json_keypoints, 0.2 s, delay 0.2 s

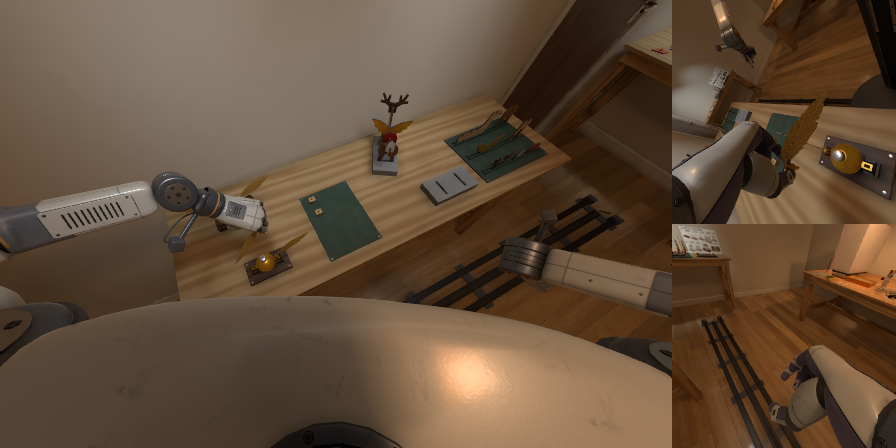R 338 -499 126, 44 -20 -88, -43 -90 -1, 22, tips 15 21 124, 15 73 126, 7 43 74, -10 40 66, -22 39 59. L 382 230 161, 22 -2 -97, 10 99 1, 1, tips 15 -35 124, 17 -57 125, 6 -45 63, -10 -43 56, -22 -42 51. Base. Head 3 62. Camera 114 4 718, 47 3 -88, 5 -100 0
{"right": {"points": [285.0, -474.9, 230.8, 346.8, -480.2, 125.9, 328.7, -518.2, 125.6], "thumb": [15.1, 21.0, 124.0], "index": [15.3, 72.8, 125.7], "middle": [6.6, 43.4, 73.7], "ring": [-10.1, 40.2, 65.9], "little": [-21.6, 39.1, 59.4]}, "left": {"points": [355.2, 231.7, 278.5, 383.0, 240.0, 161.5, 380.8, 219.5, 161.4], "thumb": [15.3, -35.3, 123.7], "index": [16.7, -57.2, 125.1], "middle": [6.1, -44.8, 62.9], "ring": [-10.1, -43.4, 55.8], "little": [-22.0, -42.0, 51.0]}, "base": [0.0, 0.0, 0.000], "head": [0.054, 1.080]}

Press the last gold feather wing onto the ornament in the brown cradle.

{"right": {"points": [285.2, -474.9, 230.8, 347.0, -479.9, 125.9, 328.7, -518.5, 125.6], "thumb": [15.2, 20.8, 124.0], "index": [15.2, 72.5, 125.7], "middle": [6.6, 43.4, 73.9], "little": [-21.2, 39.2, 58.8]}, "left": {"points": [313.4, 271.9, 263.6, 340.2, 264.9, 146.5, 328.3, 248.8, 146.4], "thumb": [16.2, -45.7, 120.2], "index": [18.2, -46.3, 121.2], "middle": [6.0, -44.3, 63.1], "ring": [-10.4, -42.8, 55.9], "little": [-21.6, -42.0, 51.1]}, "base": [0.1, -0.1, 0.000], "head": [0.051, 1.078]}
